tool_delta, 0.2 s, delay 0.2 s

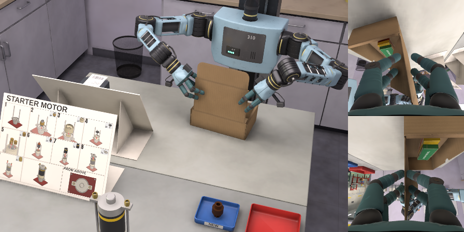R 131 963 1576, 72 61 -33, 42 0 91, 0, tips 19 -8 128, 19 7 127, -19 11 127, -19 -8 128. L 304 955 1495, -55 80 22, -57 -17 -81, 19, tips 19 17 132, 19 -18 131, -19 -26 131, -19 18 131. Base. Camera 1124, 2 56 83, 100 -3 0

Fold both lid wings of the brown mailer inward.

R501499502500500500500t500506497i500487494m500492496r500512494 L491499515503483486488t500495498i500508497m500514497r500492497 B500500500
